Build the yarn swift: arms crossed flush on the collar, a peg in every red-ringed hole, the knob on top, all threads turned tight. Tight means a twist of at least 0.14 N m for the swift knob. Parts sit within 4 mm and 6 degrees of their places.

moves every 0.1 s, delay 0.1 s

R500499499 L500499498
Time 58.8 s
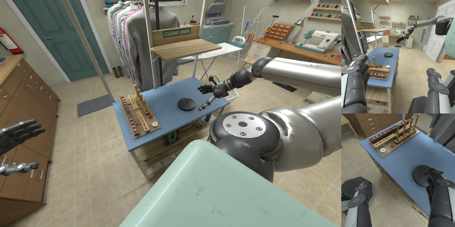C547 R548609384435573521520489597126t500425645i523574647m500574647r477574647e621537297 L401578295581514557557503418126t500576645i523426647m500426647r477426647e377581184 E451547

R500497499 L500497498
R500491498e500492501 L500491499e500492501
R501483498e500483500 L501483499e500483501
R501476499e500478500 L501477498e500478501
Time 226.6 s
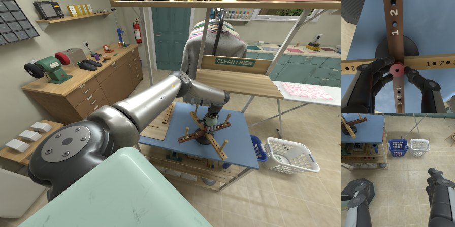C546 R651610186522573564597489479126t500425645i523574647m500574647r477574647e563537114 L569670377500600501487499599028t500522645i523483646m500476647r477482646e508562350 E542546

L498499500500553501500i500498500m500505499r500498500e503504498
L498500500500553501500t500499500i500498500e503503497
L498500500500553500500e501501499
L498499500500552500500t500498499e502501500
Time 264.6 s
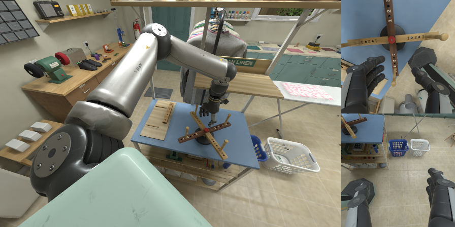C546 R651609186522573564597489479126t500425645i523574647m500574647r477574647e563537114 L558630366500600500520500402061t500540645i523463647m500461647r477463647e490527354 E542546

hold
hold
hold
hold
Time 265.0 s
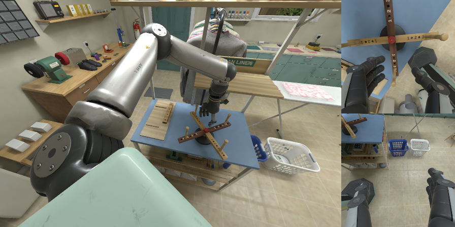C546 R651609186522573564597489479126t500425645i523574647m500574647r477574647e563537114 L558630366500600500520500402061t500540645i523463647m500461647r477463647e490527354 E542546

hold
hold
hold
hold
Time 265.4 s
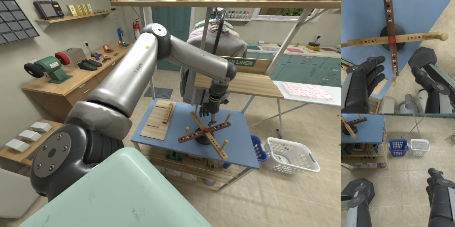C546 R651609186522573564597489479126t500425645i523574647m500574647r477574647e563537114 L558630366500600500520500402061t500540645i523463647m500461647r477463647e490527354 E542546

done
